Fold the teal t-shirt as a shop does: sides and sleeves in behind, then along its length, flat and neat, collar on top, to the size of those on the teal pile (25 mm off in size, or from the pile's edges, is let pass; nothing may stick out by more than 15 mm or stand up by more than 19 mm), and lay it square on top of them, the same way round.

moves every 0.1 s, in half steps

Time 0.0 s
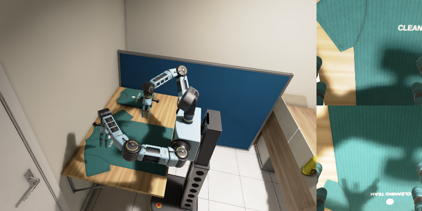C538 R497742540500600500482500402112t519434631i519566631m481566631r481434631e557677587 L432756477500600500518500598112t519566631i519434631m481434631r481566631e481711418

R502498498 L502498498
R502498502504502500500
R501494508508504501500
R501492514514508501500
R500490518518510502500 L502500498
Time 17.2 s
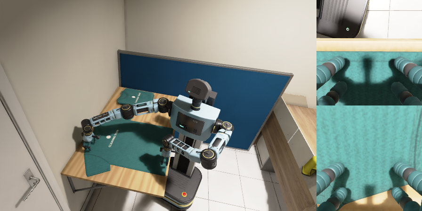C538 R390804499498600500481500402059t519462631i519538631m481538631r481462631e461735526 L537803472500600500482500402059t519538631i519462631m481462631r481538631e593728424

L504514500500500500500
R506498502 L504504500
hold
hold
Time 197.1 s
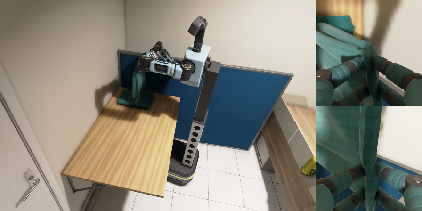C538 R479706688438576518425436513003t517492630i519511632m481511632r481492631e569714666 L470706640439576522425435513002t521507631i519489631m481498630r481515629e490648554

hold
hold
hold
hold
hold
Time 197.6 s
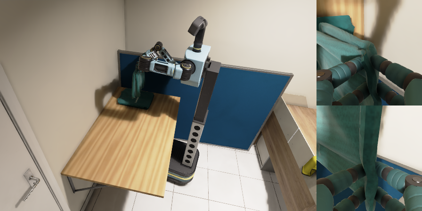C538 R479706688438576518425436513003t517492630i519511632m481511632r481492631e569714666 L470706640439576522425435513002t521507631i519489631m481498630r481515629e490648554

hold
hold
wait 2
R498498500 L498498498
R494498499 L494498499
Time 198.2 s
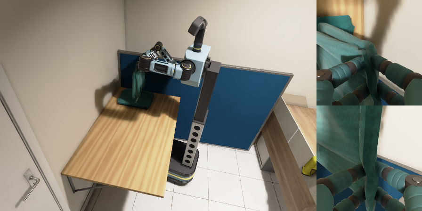C538 R478706688438576518425436513003t517492630i519511632m481511632r481492631e569714666 L470706640439576522425435513002t521507631i519489631m481498630r481515629e490648554

R490498501500502502500 L488498501
R484500501 L484500501500502502500
R478500502502502504500 L478500502500500504500
R474498504 L472500502500500504500
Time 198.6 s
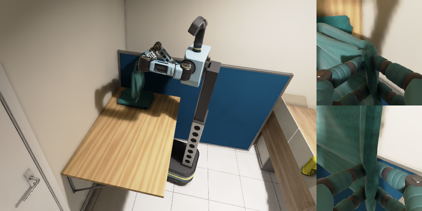C538 R475706689438576519425435514003t517492630i519511632m481511632r481492631e568713666 L467706641438576522425435514002t521507631i519489631m481498630r481515629e490649554

R469498505502502504500 L470498503500500504500
R465500505 L465498505500500504500
R461500505501500506500 L461500507501500506500
R457500506501500506500 L457500506501500506500
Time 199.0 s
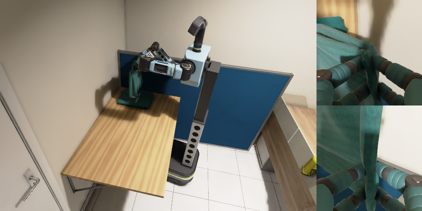C538 R469707690436574520427433513003t517492630i519511632m481511632r481492631e565711667 L460707642437574522427433514002t521507631i519490631m481498630r481515629e490649555

R455500508501500506500 L455502506501500506500
R453502508501502506500 L453502506501500506500
R451502508501502508500 L451502506501500508500
R449504508501502508500 L449502506501500508500
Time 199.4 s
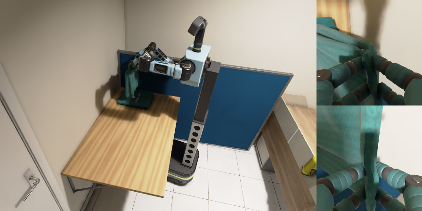C538 R461707691434572521429431513003t517492630i519511632m481511632r481492631e561709667 L452707643434572522429431513002t521508631i519490631m481498630r481515629e490651556

R447502508501500508500 L449502508501500508500
R447504508501500508500 L447504508499500508500
R449504508501500508500 L447504508501500508500
R449504508503500508500 L447506508501498508500
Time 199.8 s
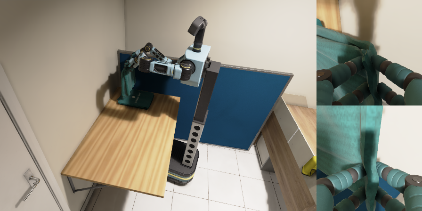C538 R451708693431569521432428513003t517492630i519511632m481511632r481492631e556705668 L442708645431569522432428513002t521508631i519490631m481498630r481516629e491652559

R449504508503500508500 L449506508501500508500
R449506508501500510500 L451508508501500508500e506508527
R451508508501502510500 L451508508501500510500
R455510508501502510500 L453508508
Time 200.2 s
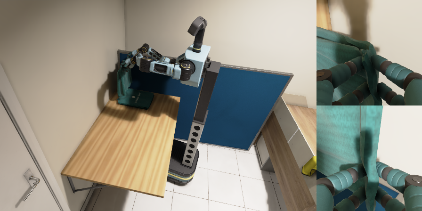C538 R442710695428566522435425512003t517492630i519511632m481511632r481492631e551702668 L433710647428566522435425512002t521508631i519490631m481498630r481516629e492654562

R457510508501500508500 L455508506501500508500
R459510507501500508500 L457510506501500508500
R461510507501500508500 L461512505501498508500
R463510505 L463512505501498508500
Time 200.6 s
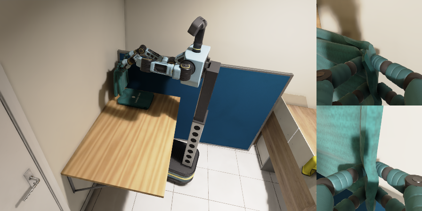C538 R434712696425563523438422511003t517492630i519511632m481511632r481492631e548698668 L425712648425563522438422511002t521508631i519490631m481498630r481516629e493657567

R467508505501500506500 L468510503501500508500
R471508506501500506500 L472508504
R478508504499500506500 L478506502499500506500
R482506502499500506500 L482506502
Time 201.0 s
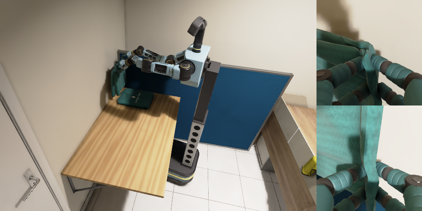C538 R428714697424560523440420510003t517492630i519511632m481511632r481492631e544693669 L419714649423560522441420511002t521508631i519490631m481498630r481516629e495660571

R488504501 L488504501500500504500
R492502501 L492502499
L496500498
L500500498502500502500
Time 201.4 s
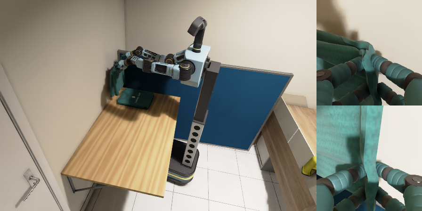C538 R425715698423559523441420511003t517492630i519511632m481511632r481492631e543691669 L416715650422559521442420511002t521508631i519490631m481498630r481516629e496661573

hold
hold
hold
R504496498500500502500
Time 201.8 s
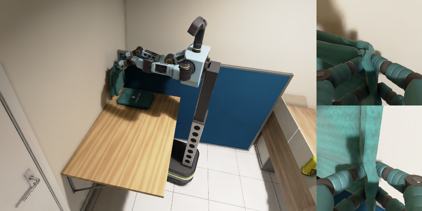C538 R425715698423559523442420511003t517492630i519511632m481511632r481492631e543691669 L416715650422559522442419510002t521508631i519490631m481498630r481516629e496662573

hold
hold
R504498498
hold
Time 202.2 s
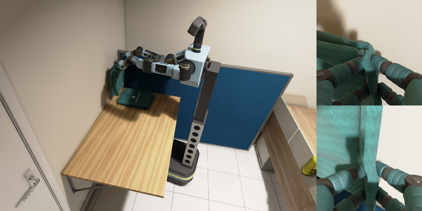C538 R425715698422559523442419510003t517492630i519511632m481511632r481492631e543691669 L416715650422559522442419510002t521508631i519490631m481498630r481516629e496662573

hold
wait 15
R510504497 L512504495
R518512496 L521512494
R527520494 L527518492
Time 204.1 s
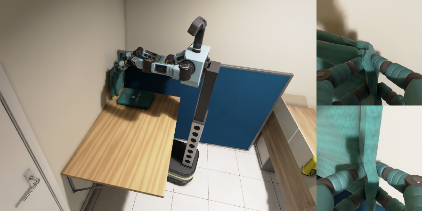C538 R426716698422559523442419510003t517492630i519511632m481511632r481492631e544692669 L418716650422559522442419510002t521508631i519490631m481498630r481516629e496662572

R531522493 L529522490
R533524493 L531524491
R535524493 L535526491
R535526493 L537526491
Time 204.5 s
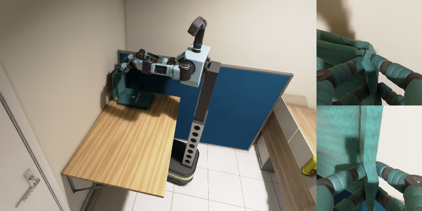C538 R432720697422559523442419510003t517492630i519511632m481511632r481492631e548699668 L423721649422559522442419510002t521508631i519490631m481498630r481516629e495663570

R537526493 L537526491
R539528491 L539526491
R541528491 L541526491
R543528490 L543528490
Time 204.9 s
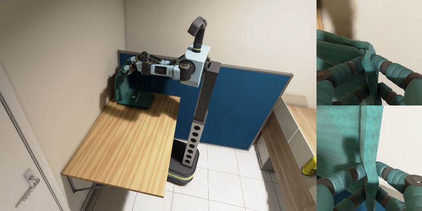C538 R438725695422559523442419510003t517492630i519511632m481511632r481492631e554705667 L429725647422558522442419510002t521508631i519490631m481498630r481516629e494664567

R543526490500502500500 L543528490
R545528490 L545530488498500498500
R545528490500500498500 L545530488
R545532490 L545530488
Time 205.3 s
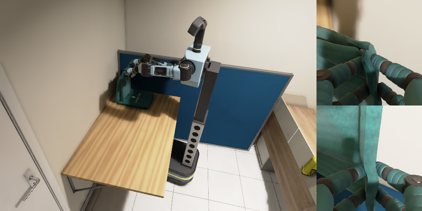C538 R445731694423559523441420510003t517492630i519511632m481511632r481492631e561710665 L436731646422559522442420511002t521508631i519490631m481498630r481516629e494666566

R545532490500500498500 L545532488500500498500e502508498
R547534490 L547534490
R547534490498502498500 L547536490498500496500
R547536490 L547536490
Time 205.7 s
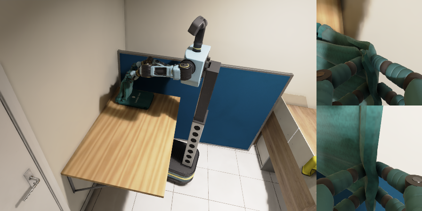C538 R453737692424560523440420511003t517492630i519511632m481511632r481492631e569714664 L444737644423561521440421511002t521508631i519490631m481498630r481516629e494668565

R545536490498500498500 L547536490
R545538490500500498500 L547538488500500498500
R545538490500500496500 L545538488500500496500
R547540490 L545540488498500496500
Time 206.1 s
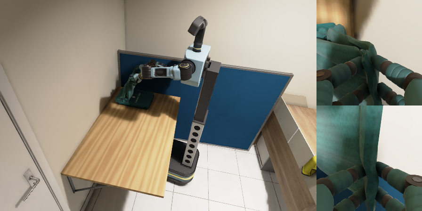C538 R460743691425562523439422511003t517492630i519511632m481511632r481492631e576717663 L452744643424562521439422511002t521508631i519490631m481498630r481516629e495671564

R545540490498500496500 L545540490498500496500
R545540490 L545540490
R543540492498500498500 L545540490500500496500
R543542492498500498500 L543540490
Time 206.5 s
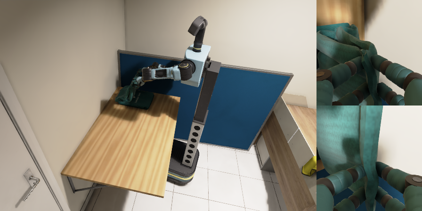C538 R468751689426563522437423511003t517492630i519511632m481511632r481492631e583719661 L459751641426564521437423511002t521508631i519490631m481498630r481516629e496675565

R543542492498502496500 L543542490498500496500
R543544490 L541542491
R541542491 L541544491498500496500
R539544491500500496500 L539544491e513522509
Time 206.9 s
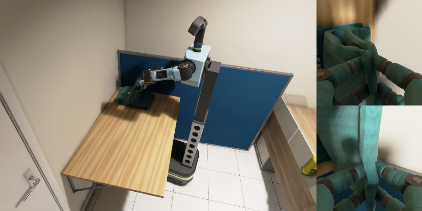C538 R475758688427565522436424512003t517492630i519511632m481511632r481492631e589721660 L466758640427565520436424512002t521508631i519490631m481498630r481516629e498680565

R539542491 L539544489
R537542491498500496500 L537542489500500498500
R537542491 L537542491498500496500
R537542491498500496500 L535540491
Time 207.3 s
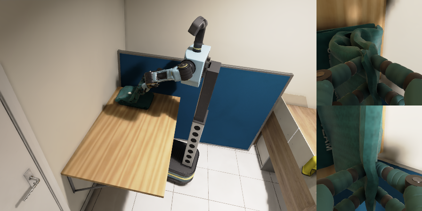C538 R481766687429566522434425512003t517492630i519511632m481511632r481492631e594722659 L472766639428567520434426512002t521508631i519490631m481498630r481516629e501684567

R535542491 L535542491498500496500
R535540493500500496500 L535540491
R533538493 L535538491500500496500e515516511
R533538493498502496500 L533536493e515512513
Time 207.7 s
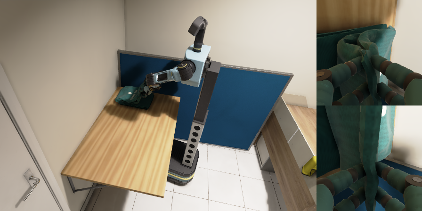C538 R487773686430568522433427512003t517492630i519511632m481511632r481492631e599722658 L478773638429568520433427512002t521508631i519490631m481498630r481516629e504688568

R531536493 L531536493500500496500e515512513
R529534492498500496500 L529534492498500496500e515514511
R529532492 L529532492e515514509
R527530494500500496500 L527532492498502496500e515514507
